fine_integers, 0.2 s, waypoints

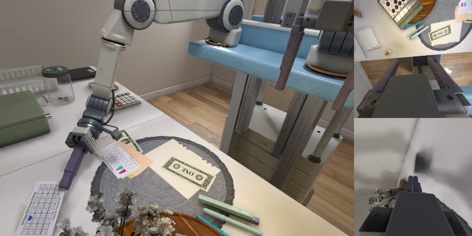R 894 -112 801, 67 62 -40, -30 -27 -92, 2. L 550 215 1079, 0 0 -100, 0 -100 0, 80. Camera 932 300 1206, -59 -62 -52, -75 66 6
89370,-11243,80053,-18519,8161,-5278,152,55032,21458,107897,-31416,6,-11,8000

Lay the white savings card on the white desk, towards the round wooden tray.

90533,-11563,78341,-18566,8233,-5315,0,55036,21454,107889,-31413,7,-4,8000
